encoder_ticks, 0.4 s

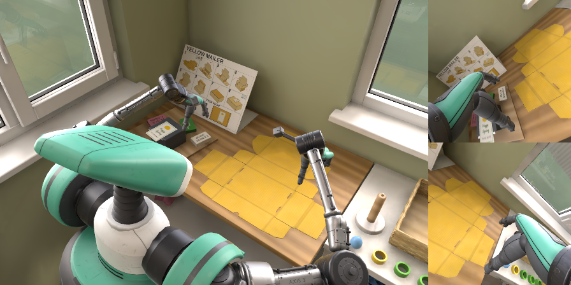R joints 78 44 -57 99 55 -87 42, 580 -178 1052, -4 -1 -100, 100 4 -4, 96, tips 15 -12 123, 24 105 124, 6 106 125, -10 40 67, -21 39 60. L joints 61 55 -37 104 57 -86 31, 556 281 1040, -4 0 -100, -100 3 4, 96, tips 15 12 123, 23 -106 124, 6 -106 125, -10 -40 66, -21 -39 60. Torso joints 266. Base. Camera -213 -441 1886, 57 47 -67, 63 -78 -1
2938,2551,1404,3172,2675,1057,2530,96,15,-12,123,24,105,124,6,106,125,-10,40,67,-21,39,60,2743,2679,1626,3229,2694,1068,2397,96,15,12,123,23,-106,124,6,-106,125,-10,-40,66,-21,-39,60,266,0,0,2048

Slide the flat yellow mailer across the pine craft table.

2851,2538,1350,3044,2635,1230,2454,96,15,-12,123,24,105,124,6,106,125,-10,40,66,-21,39,60,2704,2562,1551,3078,2595,1188,2368,96,15,12,123,23,-106,124,6,-106,125,-10,-40,66,-21,-39,60,266,0,0,2048
